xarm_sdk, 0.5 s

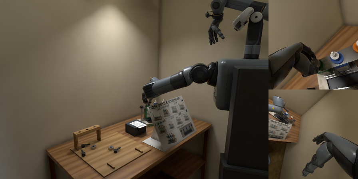R 385 116 691, -7 -39 -92, 89 39 -23, 96, tips 17 -13 122, 29 106 123, 6 107 125, -18 107 121. L 522 606 184, -1 2 -100, -63 -78 0, 27, tips 16 -24 123, 26 -69 124, 6 -67 124, -13 -41 58. Base. Camera -967 268 653, 93 29 -23, 29 -96 -1
right.set_servo_cartesian([385.3, 116.3, 690.8, -165.9, 18.9, 118.3])
right.set_gripper_position(850)
right.move_thumb(16.8, -12.8, 121.9)
right.move_index(29.1, 106.0, 123.5)
right.move_middle(5.6, 107.0, 124.6)
right.move_ring(-18.0, 106.8, 121.1)
left.set_servo_cartesian([521.7, 605.8, 184.5, -179.8, 1.2, -39.1])
left.set_gripper_position(243)
left.move_thumb(15.9, -23.9, 123.2)
left.move_index(25.5, -69.0, 124.5)
left.move_middle(5.6, -66.8, 124.0)
left.move_ring(-13.4, -41.1, 57.7)
base.move(0.0, 0.0, 0.0)

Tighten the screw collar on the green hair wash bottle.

right.set_servo_cartesian([387.0, 116.8, 690.5, -165.9, 18.9, 118.3])
right.move_thumb(16.8, -12.7, 121.9)
right.move_index(29.1, 105.9, 123.5)
left.set_servo_cartesian([522.1, 607.2, 182.4, -180.4, 0.5, -80.3])
left.set_gripper_position(111)
left.move_thumb(18.3, -41.4, 119.2)
left.move_index(24.6, -60.1, 122.3)
left.move_middle(5.6, -60.2, 121.6)
left.move_ring(-13.4, -42.2, 56.5)
